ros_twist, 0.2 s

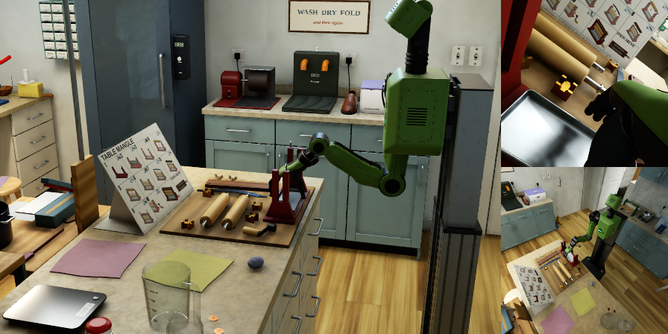R 445 -170 57, 1 1 -100, 100 -7 1, 96, tips 15 -11 123, 21 105 125, 4 105 125, -12 106 121. Base. Camera 228 1847 889, 16 -93 -34, -99 -17 -1

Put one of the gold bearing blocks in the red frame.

twist: {linear: {x: -0.004, y: -0.001, z: 0.060}, angular: {x: 0.00, y: 0.00, z: 0.00}}
gripper: {position: 0.096}
thumb: {thumb_x: 0.000, thumb_y: 0.000, thumb_z: 0.000}
index: {index_x: 0.000, index_y: 0.000, index_z: 0.000}
middle: {middle_x: 0.000, middle_y: 0.000, middle_z: 0.000}
ring: {ring_x: 0.000, ring_y: 0.000, ring_z: 0.000}
cmd_vel: {linear: {x: 0.000, y: 0.000}, angular: {z: 0.00}}
